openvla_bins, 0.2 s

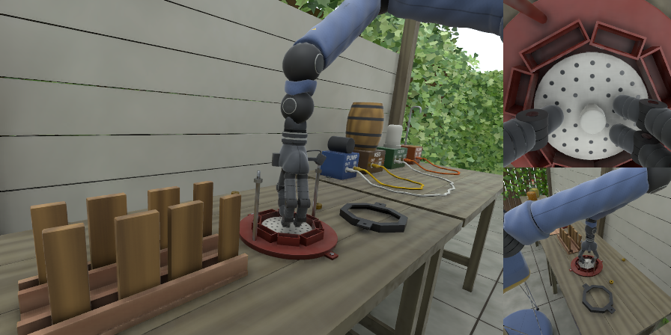R 91 117 668, -6 98 19, 15 20 -97, 44, tips 0 -34 176, 15 33 178, -15 33 178. Base. Camera 297, 6 -98 -20

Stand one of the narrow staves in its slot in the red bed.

131 107 126 129 124 128 65 128 134 127 128 122 128 128 122 128 128 128 128
